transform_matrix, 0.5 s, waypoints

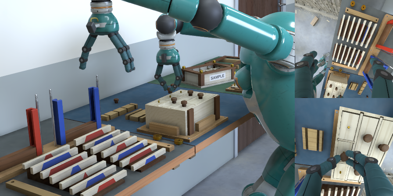R 420 -69 146, -3 1 -100, -91 42 3, 11, tips 0 -16 145, 12 12 147, -12 12 146. L 620 364 328, -1 0 -100, 91 -41 -1, 126, tips 0 75 145, 12 -74 147, -12 -74 147. Base. Camera 517 1694 598, -1 -96 -27, -100 2 -5
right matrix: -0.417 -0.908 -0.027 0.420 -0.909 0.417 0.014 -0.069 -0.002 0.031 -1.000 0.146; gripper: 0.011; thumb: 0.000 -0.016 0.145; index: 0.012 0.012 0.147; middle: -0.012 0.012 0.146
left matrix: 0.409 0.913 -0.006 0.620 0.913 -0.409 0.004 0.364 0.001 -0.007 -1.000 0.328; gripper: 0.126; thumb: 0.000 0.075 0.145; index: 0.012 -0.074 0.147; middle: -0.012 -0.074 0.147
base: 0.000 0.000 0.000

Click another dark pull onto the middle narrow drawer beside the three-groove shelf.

right matrix: -0.417 -0.908 -0.036 0.421 -0.909 0.417 -0.001 -0.068 0.016 0.032 -0.999 0.138; gripper: 0.000; thumb: 0.000 0.001 0.137; index: 0.012 -0.001 0.141; middle: -0.012 0.000 0.141
left matrix: 0.408 0.913 -0.006 0.620 0.913 -0.408 0.004 0.364 0.001 -0.007 -1.000 0.328
